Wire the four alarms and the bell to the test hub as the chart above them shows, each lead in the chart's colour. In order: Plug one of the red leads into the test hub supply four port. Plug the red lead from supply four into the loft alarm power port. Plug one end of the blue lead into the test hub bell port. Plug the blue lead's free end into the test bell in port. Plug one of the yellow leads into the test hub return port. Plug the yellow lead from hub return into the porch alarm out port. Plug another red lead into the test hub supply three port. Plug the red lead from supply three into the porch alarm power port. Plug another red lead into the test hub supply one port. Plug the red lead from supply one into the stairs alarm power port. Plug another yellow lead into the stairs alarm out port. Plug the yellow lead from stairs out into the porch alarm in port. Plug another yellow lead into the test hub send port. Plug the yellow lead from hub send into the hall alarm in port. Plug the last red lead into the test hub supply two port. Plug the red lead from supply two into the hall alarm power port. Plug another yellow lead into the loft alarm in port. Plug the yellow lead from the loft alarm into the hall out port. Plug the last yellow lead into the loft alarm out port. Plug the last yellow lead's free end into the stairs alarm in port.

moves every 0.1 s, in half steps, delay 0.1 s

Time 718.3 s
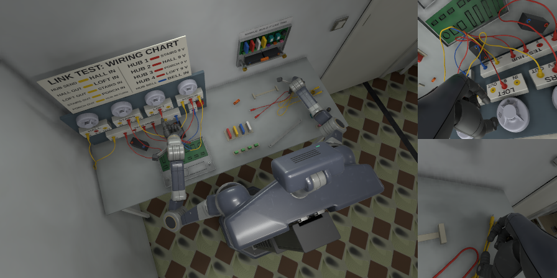C570 R618859466500600500540500591010t518529606i518564608m506543574r490540566l478539559e643798371 L439789376454500589477403488016t515475625i515431625m506456574r490460566l478461560e458801265

R497518501
R497530503501500498500
R496538505e477498510
R497540503e477500508
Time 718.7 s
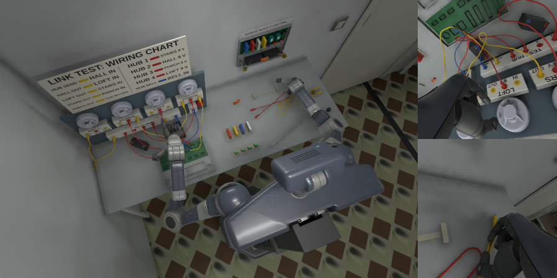C570 R617864467501600500540500591010t518529606i518564608m506543574r490540566l478539559e639798372 L439789376454500589477403488016t515475625i515431625m506456574r490460566l478461560e459801265

R500532500e481504505
R501524498e486504503
R501514498
R501508498
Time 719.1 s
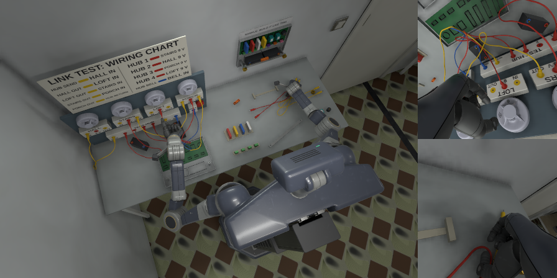C570 R617871467501600500540500591010t518529606i518564608m506543574r490540566l478539559e637799373 L439789376454500589477403488016t515475625i515431625m506456574r490460566l478461560e459801265

hold
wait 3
R501502496
R501504496
Ri500501501
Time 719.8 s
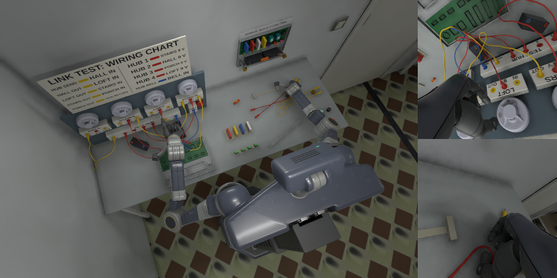C570 R617872467501600500540499592010t518529606i518564607m506543574r490540566l478539559e636799373 L439789376454500589477403488016t515475625i515431625m506456574r490460566l478461560e459801265

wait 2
Rt499505501i500496501
hold
Rt500504500
Rt500502500i500495500
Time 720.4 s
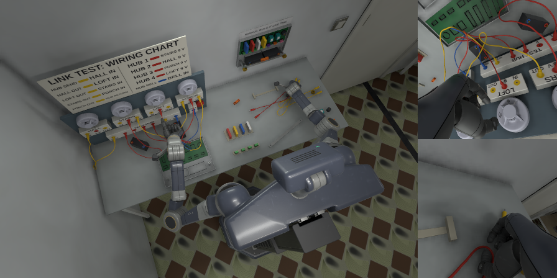C570 R617872467500600500540499592004t517533607i518561608m506543574r490540566l478539559e636799373 L439789376454500589477403488016t515475625i515431625m506456574r490460566l478461560e459801265

Ri501495500
Rt500502500
Rt500502500i500496501
Rt500503500i500496501
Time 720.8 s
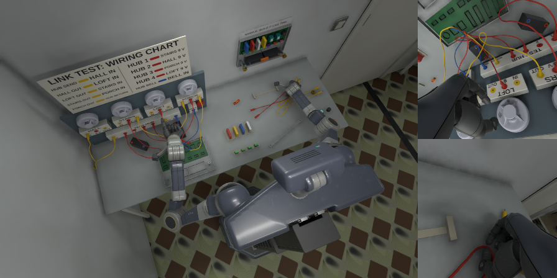C570 R617872467500600500540499592000t517536606i519556607m506543574r490540566l478539559e636799373 L439789376454500589477403488016t515475625i515431625m506456574r490460566l478461560e459801265

Ri500496501
Rt500503500i500496500
Rt500503500
Rt500504500i500496499
R500502496t500504500
